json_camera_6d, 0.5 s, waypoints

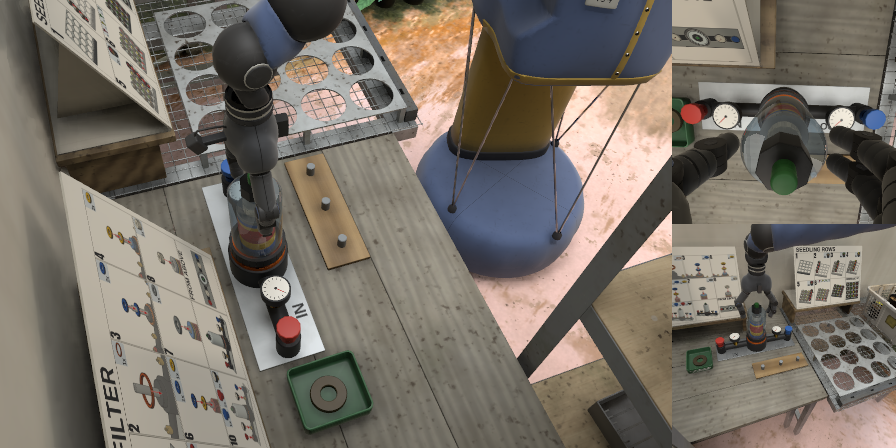R -120 -45 963, -6 56 83, -32 -80 51, 89, tips 0 -57 177, 15 55 178, -15 56 178. Base. Camera 981, 7 -56 -82
{"arm": {"position": [-0.120, -0.045, 0.963], "rotation": [-0.946, 0.232, -0.227, -0.319, -0.796, 0.515], "gripper": 0.089, "thumb": [0.000, -0.057, 0.177], "index": [0.015, 0.055, 0.178], "middle": [-0.015, 0.056, 0.178]}, "base": [0.000, 0.000, 0.000]}

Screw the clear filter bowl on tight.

{"arm": {"position": [-0.120, -0.045, 0.963], "rotation": [-0.398, 0.745, -0.535, -0.915, -0.363, 0.175], "gripper": 0.090, "thumb": [0.000, -0.057, 0.177], "index": [0.015, 0.055, 0.178], "middle": [-0.015, 0.056, 0.178]}, "base": [0.000, 0.000, 0.000]}
